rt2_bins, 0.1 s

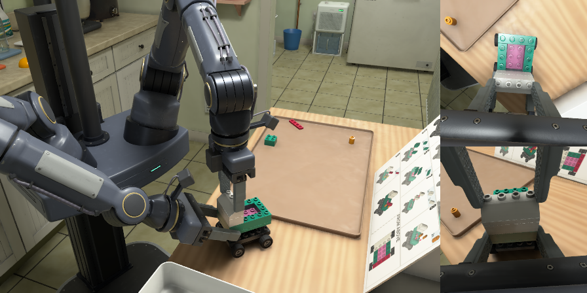R 512 -14 57, 34 80 -50, 92 -39 0, 63. L 517 -2 127, 1 2 -100, 92 -39 0, 56. Base. Camera 936 -464 609, -60 62 -51, 72 69 -1

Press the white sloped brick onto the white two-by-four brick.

0 128 128 128 128 128 128 132 128 128 128 125 127 128 148 128 128 128
